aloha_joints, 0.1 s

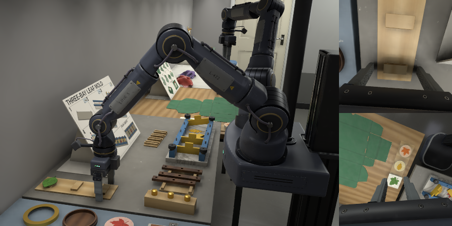R joints -68 -14 -121 73 -23 83 99, 203 -642 313, 0 0 -100, -42 91 0, 36. L joints 1 54 -17 84 -9 40 -3, 536 284 14, 0 0 -100, 1 -100 0, 96. Torso joints 589. Base. Camera 187 1147 570, 16 -94 -31, -98 -18 3
[0.010, 0.942, -0.298, 1.461, -0.164, 0.701, -0.046, 0.87, -1.182, -0.236, -2.113, 1.271, -0.399, 1.451, 1.724, 0.33, 0.589, 0.000, 0.000, 0.000]

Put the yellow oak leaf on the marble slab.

[0.009, 0.942, -0.299, 1.461, -0.164, 0.701, -0.046, 0.83, -1.182, -0.236, -2.113, 1.271, -0.399, 1.451, 1.724, 0.33, 0.589, 0.000, 0.000, 0.000]
